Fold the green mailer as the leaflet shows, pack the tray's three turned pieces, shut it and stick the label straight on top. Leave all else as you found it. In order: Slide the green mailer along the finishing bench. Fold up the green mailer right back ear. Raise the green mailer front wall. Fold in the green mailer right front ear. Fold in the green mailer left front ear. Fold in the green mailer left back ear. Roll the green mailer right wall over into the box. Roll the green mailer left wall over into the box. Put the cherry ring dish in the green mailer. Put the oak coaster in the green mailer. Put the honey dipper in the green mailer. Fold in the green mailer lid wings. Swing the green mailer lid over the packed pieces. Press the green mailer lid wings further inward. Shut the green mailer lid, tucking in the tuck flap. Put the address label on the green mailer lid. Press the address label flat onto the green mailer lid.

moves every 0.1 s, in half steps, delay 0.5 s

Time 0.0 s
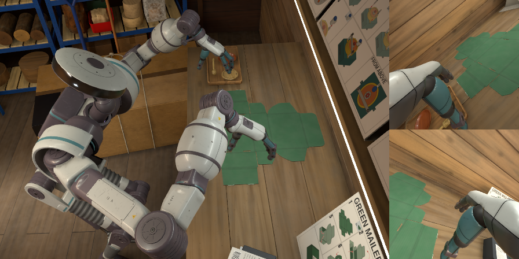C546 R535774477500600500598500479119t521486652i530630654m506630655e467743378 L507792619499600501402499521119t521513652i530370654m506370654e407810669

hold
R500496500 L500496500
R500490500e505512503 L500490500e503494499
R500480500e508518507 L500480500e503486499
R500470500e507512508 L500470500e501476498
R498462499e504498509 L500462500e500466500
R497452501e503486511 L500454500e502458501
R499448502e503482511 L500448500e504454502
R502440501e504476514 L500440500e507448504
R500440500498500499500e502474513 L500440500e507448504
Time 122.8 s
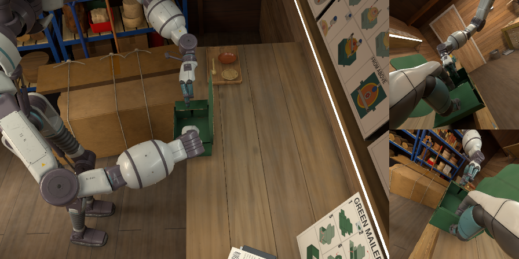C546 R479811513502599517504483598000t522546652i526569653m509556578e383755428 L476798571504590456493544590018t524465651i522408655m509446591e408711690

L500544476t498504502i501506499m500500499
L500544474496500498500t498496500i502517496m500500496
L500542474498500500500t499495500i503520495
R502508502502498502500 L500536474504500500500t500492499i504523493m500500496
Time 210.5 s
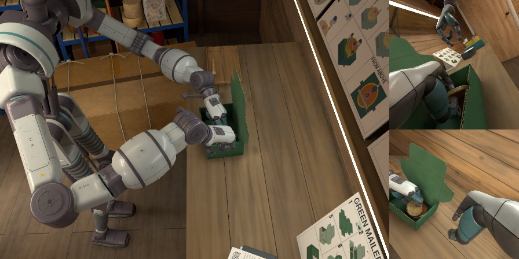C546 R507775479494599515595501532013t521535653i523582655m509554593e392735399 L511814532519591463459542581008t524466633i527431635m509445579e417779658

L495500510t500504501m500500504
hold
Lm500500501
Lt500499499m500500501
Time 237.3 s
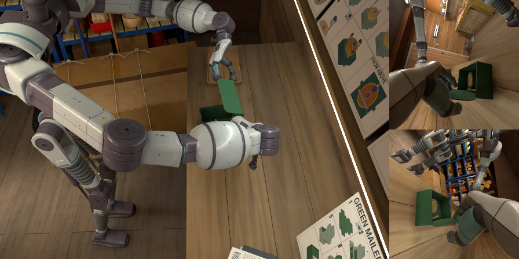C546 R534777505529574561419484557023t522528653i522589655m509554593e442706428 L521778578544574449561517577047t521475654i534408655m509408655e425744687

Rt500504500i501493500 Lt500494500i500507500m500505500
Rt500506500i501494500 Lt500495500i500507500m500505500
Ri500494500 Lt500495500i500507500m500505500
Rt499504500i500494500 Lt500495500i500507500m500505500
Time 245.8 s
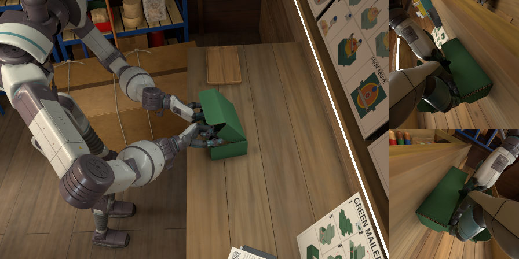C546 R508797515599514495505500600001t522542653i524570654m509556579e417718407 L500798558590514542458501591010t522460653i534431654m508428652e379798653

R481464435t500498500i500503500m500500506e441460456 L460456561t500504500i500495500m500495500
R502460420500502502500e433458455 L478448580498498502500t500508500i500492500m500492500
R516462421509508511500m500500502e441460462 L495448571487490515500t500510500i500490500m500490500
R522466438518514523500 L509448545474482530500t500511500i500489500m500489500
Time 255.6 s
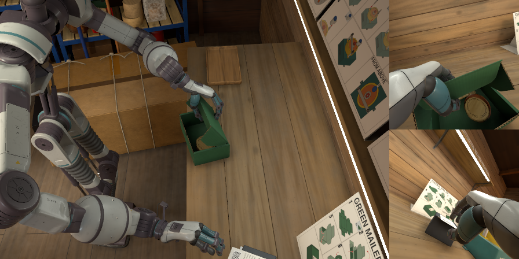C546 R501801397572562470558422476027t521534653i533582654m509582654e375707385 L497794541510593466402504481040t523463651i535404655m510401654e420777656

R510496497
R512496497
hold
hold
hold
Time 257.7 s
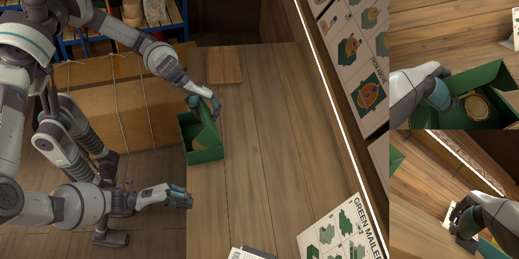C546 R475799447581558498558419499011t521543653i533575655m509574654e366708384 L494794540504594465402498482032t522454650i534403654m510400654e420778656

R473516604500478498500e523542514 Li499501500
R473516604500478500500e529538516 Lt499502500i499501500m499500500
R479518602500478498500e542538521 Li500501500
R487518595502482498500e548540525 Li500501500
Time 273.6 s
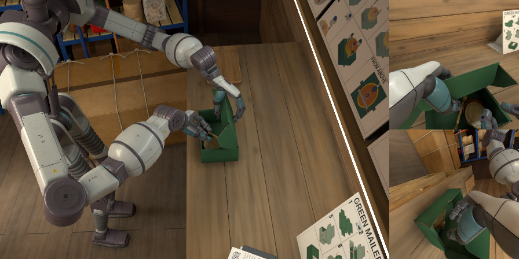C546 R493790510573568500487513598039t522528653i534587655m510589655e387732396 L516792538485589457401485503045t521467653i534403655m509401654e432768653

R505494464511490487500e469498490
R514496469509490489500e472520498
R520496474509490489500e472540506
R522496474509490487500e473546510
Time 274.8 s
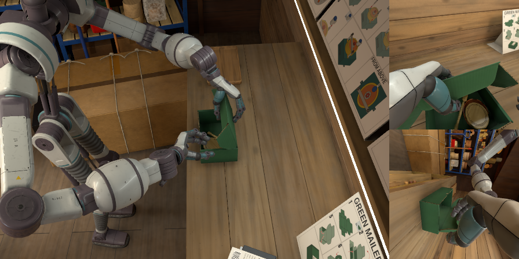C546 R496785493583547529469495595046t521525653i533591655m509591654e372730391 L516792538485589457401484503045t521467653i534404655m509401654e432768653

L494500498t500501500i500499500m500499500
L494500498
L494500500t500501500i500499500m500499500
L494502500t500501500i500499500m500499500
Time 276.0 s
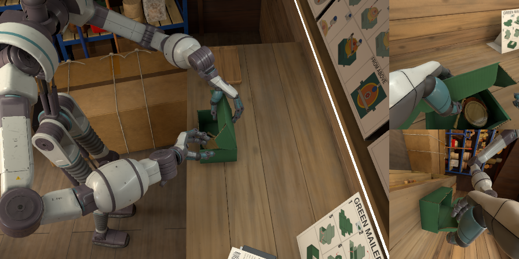C546 R496785493584546529469496595046t521525653i533591655m509591654e371730391 L513792538485589457401484502064t521478654i534395655m509392655e431769654

L492496499t500506500i500498500m500498500
L492494501t500500501i500501500m500501500
L490480501t500495501i500503500m500502500
L488462499t500493501m500503500
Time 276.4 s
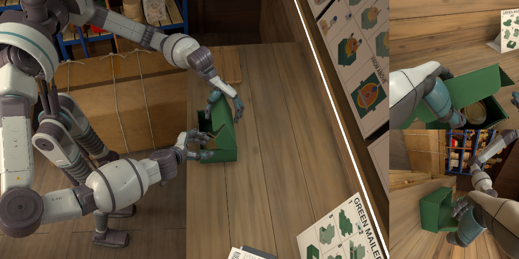C546 R496785493584546529469496595046t521525653i533591655m509591654e371730391 L512791538485589457401484502106t522507651i534382655m509379655e431769654

L486450499t499492501i500502500m500503500
L484450499t499493501m500503500
R500502500 L484452499t500495501m500503500
L484452499502502500500t500497501m500503500
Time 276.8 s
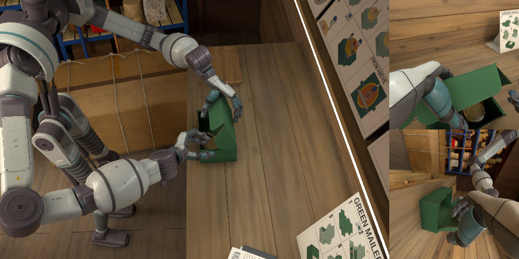C546 R496785493584546529469496595046t521525653i533591655m509591654e371730391 L510788538485589457401484502110t522510651i534382655m509378655e431769655

L484450501506504496500t500498501
L482446503513506491500e528468504
L480442507521508484500e536458505
L481438509525512482500
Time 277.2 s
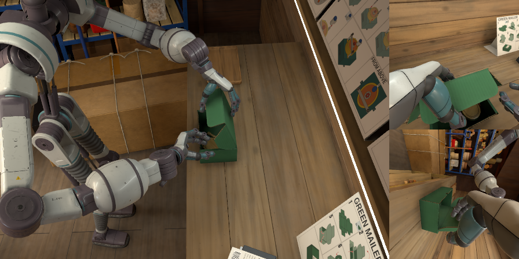C546 R496785493584546529469496595046t521525653i533591655m509591654e371730391 L508779537485589457401484502100t521503652i534383655m509381655e433767655

L480444507525512482500
L482454507521510484500
L488476503513506491500
L496490502
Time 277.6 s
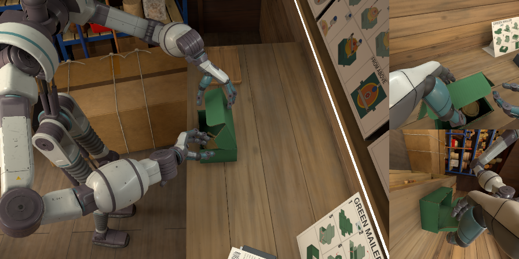C546 R496785493584546529469496595046t521525653i533591655m509591654e371730391 L504769539489593465401490505097t521501653i534383655m509383655e438761656

L500500500
hold
hold
L487504519512510495500t500497500i500502500m500503500
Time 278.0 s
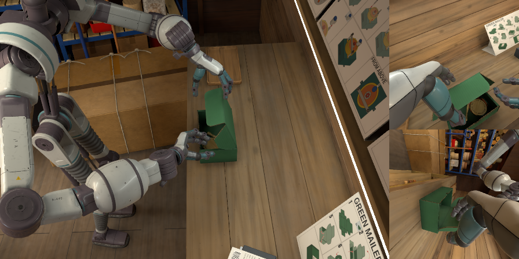C546 R496785493584546529469496595046t521525653i533591655m509591654e371730391 L501760541498598479401500510097t521501653i534383655m509383655e443754656

L475506540525520488500t500494500i500505500m500507500
L462508561535528481500t500491500i500508500m500510500
L457512569539532479500t500490500i500510500m500510500
L453516574543534479500t500490500i500510500m500510500
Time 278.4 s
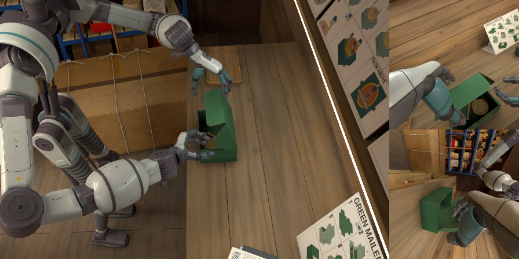C546 R496785493584546529469496595046t521525653i533591655m509591654e371730391 L501760541498598479401500511097t521501653i534383655m509383655e443754655

L453516574543534479500t500490500i500510500m500511500e479456568
L457518567543534479500t500491500i500510500m500511500e479456564
L462522561543534479500t500491500i500509500m500505500e476464556
L471528548542534477500t500498500i500505500m500504500e477474544
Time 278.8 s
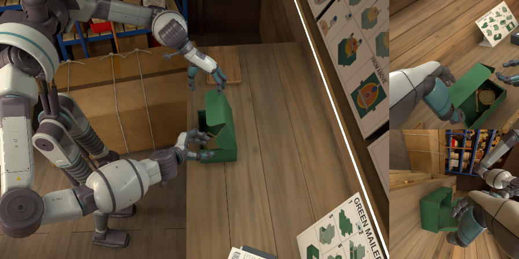C546 R496785493584546529469496595046t521525653i533591655m509591654e371730391 L495761552507600500404507528079t521492653i534392655m509393655e441749665

L481534537540532475500t500498500i500503500
L488542525534532469500i500503499
R500502500500502500500t500499500m500501500 L493544517528534466500t501491499i500506499m500505499
R500504502500508494500i500501500 L497548508525536462500t500498500i500500499m501500500
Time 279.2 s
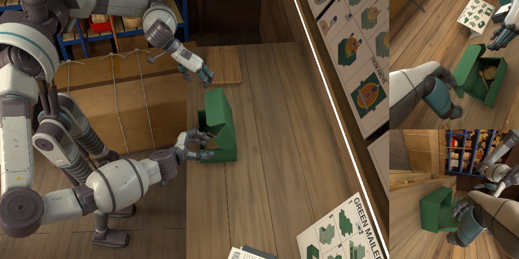C546 R496785493584546529469496595046t521525653i533591655m509591654e371730390 L487765568528592528417508556053t521479653i534406655m509406655e436741679

R498510506499516486500 L502550504525536460500i500498500m500499500
R495518508499522480500 L506556500525536460500
R497518508500526478500 L512556495523534460500m500499500e466508525
R497518508500528476500 L516558493523534460500
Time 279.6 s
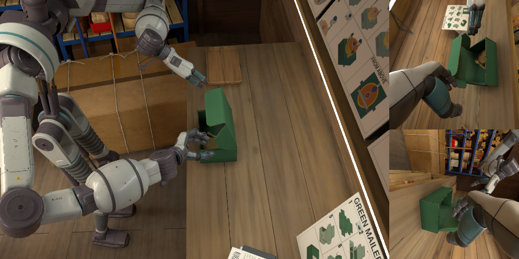C546 R496786493584546529470496595046t521524653i533591655m509592654e371730390 L486772573554575538435510575044t522475653i534411654m509410654e430739686

R499520508500528476500 L518558493525536460500
R499520510498528476500 L516556495525536460500
R505514514498526478500 L520546495523534462500
R520504523499520484500 L531532488516526473500
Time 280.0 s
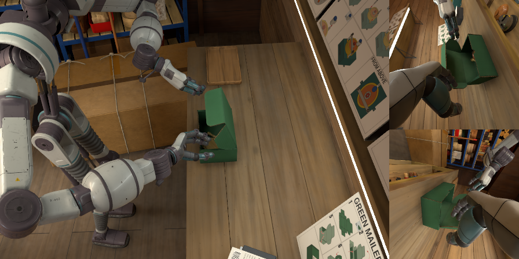C546 R496788494593535515485499599048t521524653i533592655m509592654e368733391 L488782573580550533457510590048t521476653i534408654m509408654e422742691

R536496529499510490500 L548516476509514485500e521500484
R548490531500504496500 L556498470e536498473
R548490529e561496512 L556490470500502500500e536496473
R542488527e565482507 L548488472e532498476
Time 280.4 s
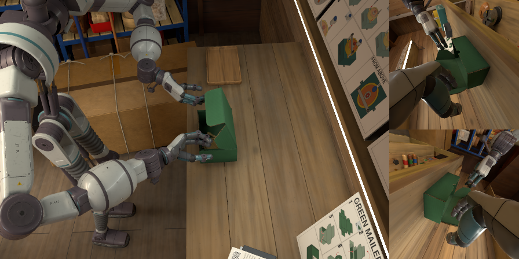C546 R497791495598520497503500600048t521524653i533592655m509592654e366741394 L492791571596521518481501598048t521476653i534408654m509407654e417744694

R536486525e559478506 L542486477
R521490517e536484505 L525490486
R508496505e514492501
Re502498500
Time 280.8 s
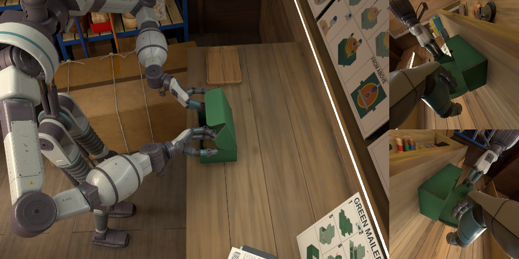C546 R505789500598518494506500600048t521524653i533592655m509592654e376744398 L501791565597517515485500599048t521476653i534408654m509407654e422744690

hold
hold
hold
Rt500503500i500498500m500498500 Lt500497500i500501500m500502500
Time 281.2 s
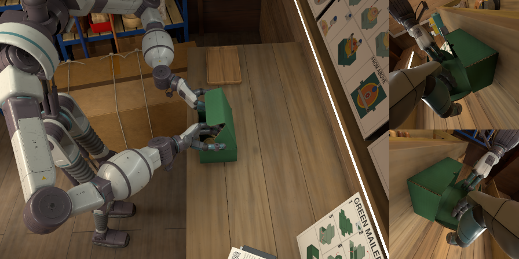C546 R510787504598518494506500600048t521524653i533592655m509592654e384741399 L507789563597518515485500599048t521476653i534408654m509407654e426743687

Rt500506500i500495500m500495500 Lt500494500i500504500m500505500
Lm500505500
Rt500505500i500495500m500495500 Lt500495500i500504500m500505500
Rt500505500i500495500m500495500 Lt500495500i500504500m500505500
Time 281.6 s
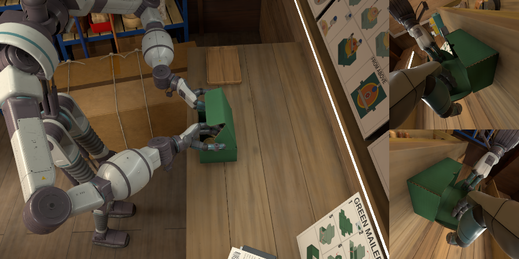C546 R510787504598518494506500600048t521524653i533592655m509592654e384741399 L507789563597518515485500599048t521476653i534408654m509407654e426743687

Ri500495500m500495500 Li500504500m500505500
Rt500499500i500495500m500495500 Lt500495500i500504500m500505500
Rt500498500i500495500m500495500 Lt500495500i500504500m500505500
Ri500495500m500495500 Lt500495500i500504500m500505500
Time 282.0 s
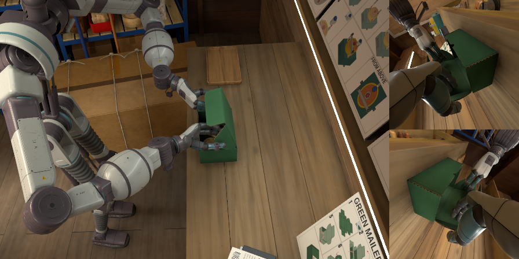C546 R510787504598518494506500600035t522530654i533586655m509586654e384741399 L507789563597518515485500599036t522470653i534412654m509414654e426743687

Ri500495500m500495500 Lt500501500i500504501m500505500
Ri500495500m500495500 Li500504501m500505500
Ri500495500m500495500 Li500505500m500505500
Ri500495500m500495500 Li500507500m500505500
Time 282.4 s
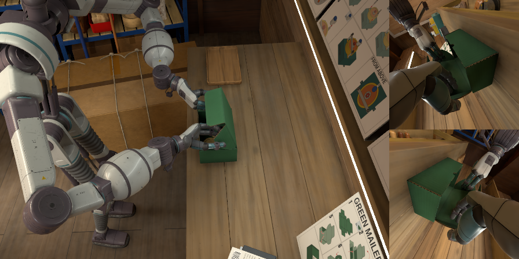C546 R510787504598518494506500600029t521531654i533581655m509580654e384741399 L507789563597518515485500599027t522465654i534417654m509419655e426743687

Ri500495500m500495500 Li500507500m500505500
Ri500495500m500495500 Li500506500m500505500
Ri500494500m500499500 Li500507500m500501500
Rt500504500i500496500m499499500 L500500500i500507499
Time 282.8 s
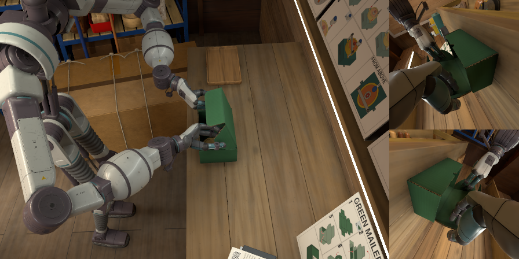C546 R510787504598518494506500600023t521531654i533574655m509574654e384741399 L507789563597518515485500599021t522466654i534422655m509426655e426743687

Rt500508499i500499499m499497499 Lt500494499i499502499m500503499
Rt501511498i499499499m499495498 Lt500490498i499501498m500505498
Rt501512497i499498498m500493497 Lt501487497i499502498m499507497
Rt500508498
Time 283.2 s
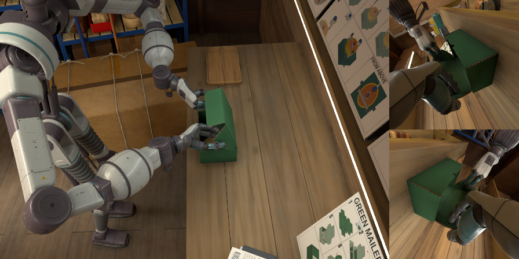C546 R510787504598518495505500600018t521530654i534567655m510570655e384741399 L507789562597518514485500599016t522467654i534432655m509429655e426743687

Rt500505499i500497499m499490496 Li500501500
Li500502500m499508497
Ri500497500m499490496
hold
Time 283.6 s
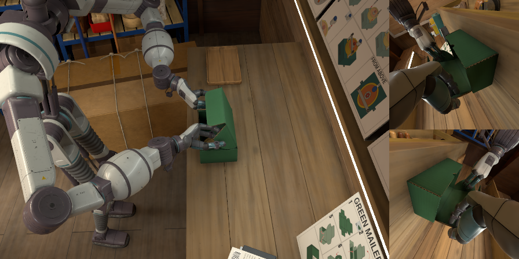C546 R510787504598518495505500600006t522541652i533565653m509570655e384741399 L507789562597518514486500599006t522458652i533435653m509429655e426743687

hold
R502500502500504498500t500509498i499496498m499489495 L500500498500496500500t501490497i499504498m499511495
R500500506500508498500t501512497i498494498m498488494 L501498492500492498500t501487496i499505498m499512494
R501500510502510500500t501513496i498493497m498486493 L501498486500490498500t501486496i499506498m499513494
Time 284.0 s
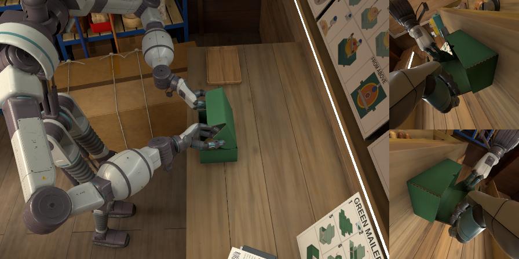C546 R510787504598518495505500600004t522541652i533564654m509569655e384741399 L507789562597518514486500599005t522457652i533436653m509429656e426743687

R501498514502510500500t501512497i498492497m498487494e525494506 L501498484500490500500
R501498518500510500500e531492508 L501498482500490500500i498507497
R501498520500510500500t501513496m499490495e533494510 L502498478498490500500t501487496i498507497
R502500522500510500500t500508498i500496499m500494497e531500512 L502500478498490500500t500492498i499505498m500506497
R502500522500510500500e531500514 L504498478500490500500m500505498
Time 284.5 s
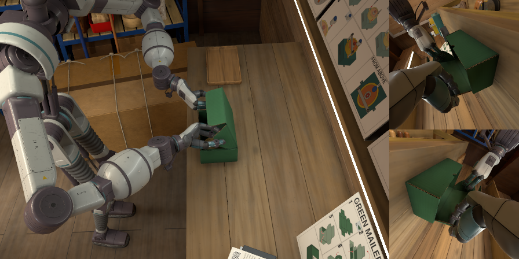C546 R510787505598517493507500600001t522543652i533563654m509567655e385741399 L507789561597517516483500599002t522456651i533436653m509430655e427745684

R501498520500510500500t500509498i499495498e531498514 L505498480500490500500m500503499
R501500518500508500500t500512497i498494497e527498512 L505498480500490500500t500490497i499506498m499503499
Rt500514496i498493497m499496498e519500509 Lt501488496i498507497m499503499
R500500506500502500500t501514495i498492497 Lt501486496i498509497m499504499
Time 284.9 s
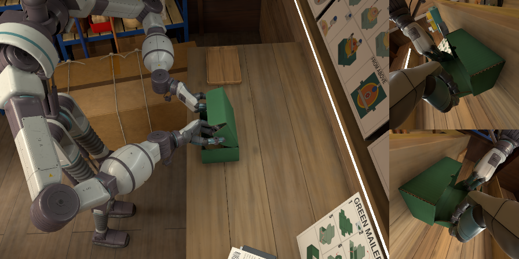C546 R510787508598517486514500599000t522543652i532562653m508563653e391740401 L507789558596518523477500597000t522455652i533437653m509435654e430749679

R500500502t501515495i498490496m500495498 Lm500503499
Lt500485495i498511496m500504498
L500500498m500504498
R498502500t500516495 L498502498
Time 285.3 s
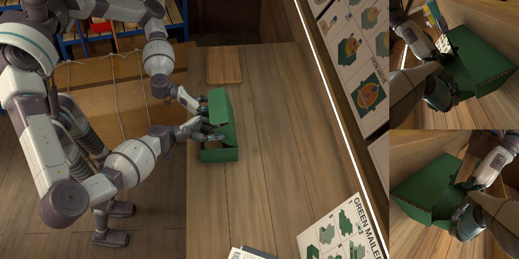C546 R510787512597517480520500598000t522543652i533562654m509561653e396740404 L508788554594517529470500596000t522456652i533436654m509437653e433752673

R496506500e504494500 L496504498
R494510498e506492500 L494508498
R490514499500500498500e504492500 L490512499502500498500i497511495m500502499
R486522499 L486518499
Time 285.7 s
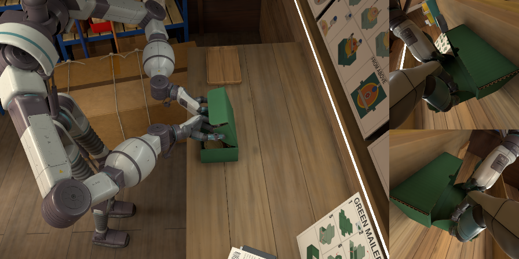C546 R511787512596517480521500598000t522543652i534561654m509560653e397740404 L508788554594517529470500596000t523455652i534437654m509437653e433752673

R486524499500500498500i497490496m499497499 L484522499502500498500
R486526499 L486524499
R486528499498500498500 L486526499500500498500
R490526497 L488524499t500484495i497512495m500501501
